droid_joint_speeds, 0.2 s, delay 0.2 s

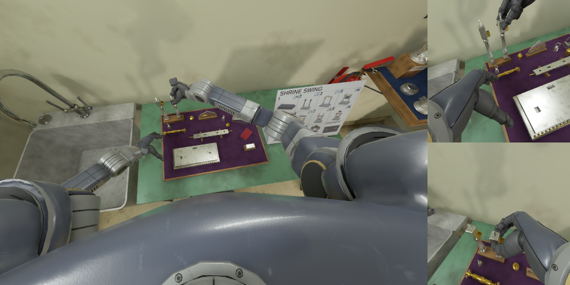R joints 12 47 -72 71 32 -39 69, 575 115 189, -2 64 -77, 100 3 -1, 17, tips 15 29 124, 24 61 125, 6 62 125, -10 40 64, -21 39 58. L joints 93 62 -136 107 27 -19 60, 374 206 96, 0 -42 -91, -100 -1 0, 96, tips 15 12 123, 21 -106 124, 4 -106 125, -13 -107 122, -28 -104 102. Torso joints 735. Base. Head -9 67. Camera 91 -7 751, 38 -6 -92, -15 -99 0

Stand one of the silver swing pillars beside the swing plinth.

[0.01, 0.04, 0.03, 0.08, 0.02, -0.10, 0.01, 0.98, 0.000, 0.000, 0.000, 0.000, 0.000, 0.000, 0.000, 0.000, 0.000, 0.000, 0.000, -0.007, -0.001, 0.000, -0.005, 0.00, 0.00, 0.00, 0.00, 0.00, 0.00, 0.00, 0.00, 0.000, 0.000, 0.000, 0.000, 0.000, 0.000, 0.000, 0.000, 0.000, 0.000, 0.000, 0.000, 0.000, 0.000, 0.000, 0.000, 0.000, 0.000, 0.00, 0.00, 0.00]
